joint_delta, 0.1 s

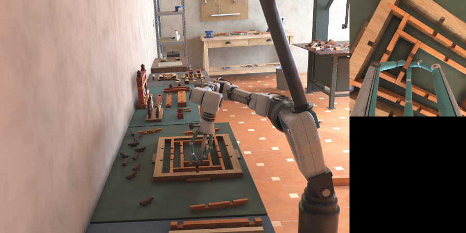R joints 118 54 -85 128 -92 91 -15, 506 -141 21, 27 3 -96, -1 -100 -3, 6, tips 0 -13 198, 4 6 197, -4 6 197. Torso joints 125. Base. Camera 548 1380 710, 3 -96 -29, -100 -1 -6

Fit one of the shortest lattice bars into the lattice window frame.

R500500500500500500500494t500499500i500500501m500500501 B500500500
